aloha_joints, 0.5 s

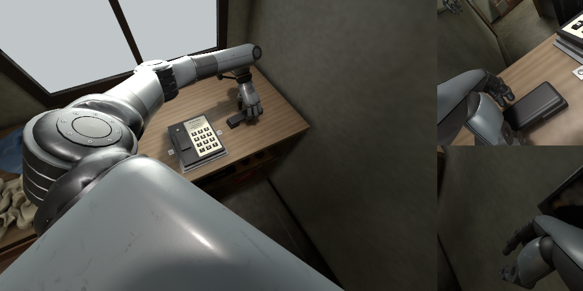R joints -43 37 49 135 69 -75 -9, 300 -520 193, 0 0 -100, 100 0 0, 7, tips 17 30 124, 25 63 125, 6 44 75, -13 40 67. L joints 53 44 -52 60 106 -85 -97, 588 226 42, 0 0 -100, 42 91 0, 54, tips 16 -12 123, 27 -82 124, 6 -82 124, -16 -82 121. Torso joints 691. Base. Head 34 60. Camera 105 38 629, 41 28 -87, 56 -83 0
[0.922, 0.762, -0.911, 1.055, 1.849, -1.487, -1.698, 0.56, 0.016, -0.012, 0.123, 0.027, -0.082, 0.124, 0.006, -0.082, 0.124, -0.016, -0.082, 0.121, -0.751, 0.651, 0.860, 2.365, 1.209, -1.315, -0.154, 0.07, 0.017, 0.030, 0.124, 0.025, 0.063, 0.125, 0.006, 0.044, 0.075, -0.013, 0.040, 0.067, 0.691, 0.000, 0.000, 0.000, 0.600, 1.049]

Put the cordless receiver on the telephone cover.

[0.915, 0.747, -0.914, 1.034, 1.838, -1.477, -1.714, 0.56, 0.017, -0.011, 0.123, 0.027, -0.082, 0.124, 0.006, -0.082, 0.124, -0.016, -0.082, 0.121, -0.751, 0.651, 0.860, 2.364, 1.209, -1.315, -0.154, 0.08, 0.017, 0.030, 0.124, 0.025, 0.064, 0.125, 0.006, 0.044, 0.075, -0.013, 0.040, 0.066, 0.691, 0.000, 0.000, 0.000, 0.599, 1.049]
